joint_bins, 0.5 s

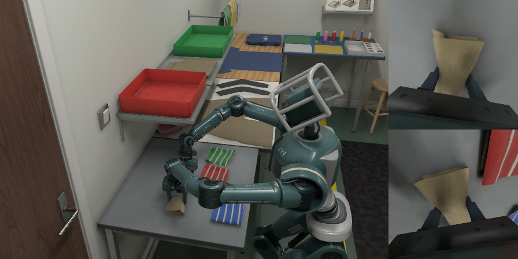R joints 99 18 -117 72 -57 56 131, 548 -33 17, -1 35 -94, -100 0 1, 54. L joints 94 21 -107 73 -76 70 139, 547 81 13, 0 -14 -99, 100 0 0, 58. Torso joints 295. Base. Camera 157 1239 1095, 22 -83 -51, -97 -24 -3

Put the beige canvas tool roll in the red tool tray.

128 128 128 128 128 128 128 128 128 128 128 128 128 128 128 125 128 128 128 128
